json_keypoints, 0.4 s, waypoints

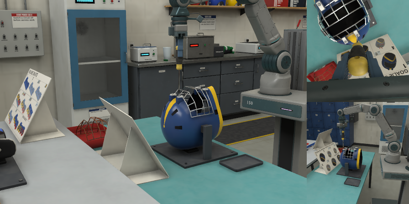R 602 -135 1208, 0 0 -100, 56 83 0, 31. Base. Camera 1641 933 1331, -63 -75 -22, -77 64 -1
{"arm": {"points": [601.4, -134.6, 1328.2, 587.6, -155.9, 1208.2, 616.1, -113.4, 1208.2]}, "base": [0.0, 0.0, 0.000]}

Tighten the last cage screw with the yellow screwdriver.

{"arm": {"points": [600.3, -133.0, 1324.4, 589.1, -150.4, 1204.3, 612.3, -115.8, 1204.4]}}
